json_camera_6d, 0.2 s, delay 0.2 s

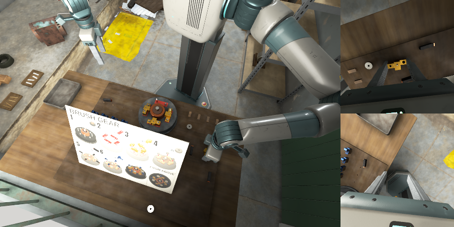R -337 -284 780, -3 43 90, -9 -90 42, 72. L 171 173 723, -4 43 90, -43 81 -40, 62. Base. Camera 746, 3 -43 -90
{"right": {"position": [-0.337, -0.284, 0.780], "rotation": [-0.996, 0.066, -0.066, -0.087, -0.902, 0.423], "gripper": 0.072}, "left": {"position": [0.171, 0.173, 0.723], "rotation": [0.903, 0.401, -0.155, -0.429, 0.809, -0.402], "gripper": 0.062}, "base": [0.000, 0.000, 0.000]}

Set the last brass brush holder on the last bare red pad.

{"right": {"position": [-0.337, -0.285, 0.780], "rotation": [-0.996, 0.066, -0.066, -0.088, -0.901, 0.424], "gripper": 0.072}, "left": {"position": [0.161, 0.149, 0.697], "rotation": [0.937, 0.330, -0.119, -0.349, 0.842, -0.413], "gripper": 0.051}, "base": [0.000, 0.000, 0.000]}
